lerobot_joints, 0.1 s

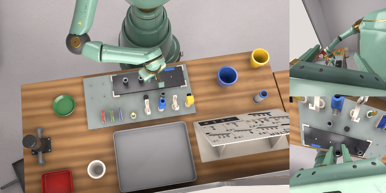R joints 53 49 -66 106 97 -107 -98, 422 -250 145, 0 0 -100, 6 -100 0, 25. L joints 51 41 -25 109 -69 86 -97, 381 103 523, -26 -96 -7, -87 26 -42, 110. Torso joints 413. Base. Camera 794 -536 1367, -25 17 -96, 54 84 1
{"right_j1.pos": 53.1, "right_j2.pos": 49.0, "right_j3.pos": -66.3, "right_j4.pos": 105.6, "right_j5.pos": 97.4, "right_j6.pos": -107.2, "right_j7.pos": -97.8, "right_grip.pos": 22, "left_j1.pos": 51.4, "left_j2.pos": 41.3, "left_j3.pos": -25.2, "left_j4.pos": 109.3, "left_j5.pos": -69.1, "left_j6.pos": 85.6, "left_j7.pos": -97.3, "left_grip.pos": 100, "t1.pos": 412.8, "forward.pos": 0.0, "left.pos": 0.0, "turn_left.pos": 0.0}

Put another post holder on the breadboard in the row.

{"right_j1.pos": 51.9, "right_j2.pos": 46.2, "right_j3.pos": -67.3, "right_j4.pos": 107.1, "right_j5.pos": 95.6, "right_j6.pos": -108.3, "right_j7.pos": -115.4, "right_grip.pos": 0, "left_j1.pos": 51.4, "left_j2.pos": 41.3, "left_j3.pos": -25.2, "left_j4.pos": 109.4, "left_j5.pos": -69.1, "left_j6.pos": 85.6, "left_j7.pos": -97.3, "left_grip.pos": 100, "t1.pos": 412.8, "forward.pos": 0.2, "left.pos": 0.0, "turn_left.pos": 0.0}
